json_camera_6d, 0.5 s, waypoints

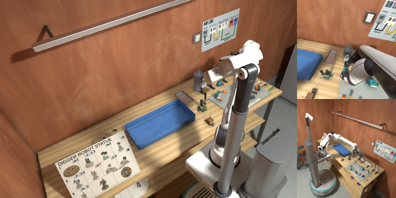R 526 -166 1589, -23 87 43, -34 -49 80, 6, tips 21 47 176, 23 85 178, 9 64 89, -14 61 80, -31 59 72. Base. Camera 1251, -12 -75 -65
{"arm": {"position": [0.526, -0.166, 1.589], "rotation": [-0.909, -0.038, -0.415, -0.345, -0.490, 0.801], "gripper": 0.006, "thumb": [0.021, 0.047, 0.176], "index": [0.023, 0.085, 0.178], "middle": [0.009, 0.064, 0.089], "ring": [-0.014, 0.061, 0.080], "little": [-0.031, 0.059, 0.072]}, "base": [0.000, 0.000, 0.000]}

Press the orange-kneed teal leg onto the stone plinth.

{"arm": {"position": [0.336, -0.141, 1.523], "rotation": [-0.944, -0.150, -0.293, -0.173, -0.532, 0.829], "gripper": 0.000, "thumb": [0.024, 0.066, 0.170], "index": [0.026, 0.065, 0.171], "middle": [0.009, 0.064, 0.089], "ring": [-0.014, 0.060, 0.080], "little": [-0.030, 0.059, 0.073]}, "base": [0.000, 0.000, 0.000]}
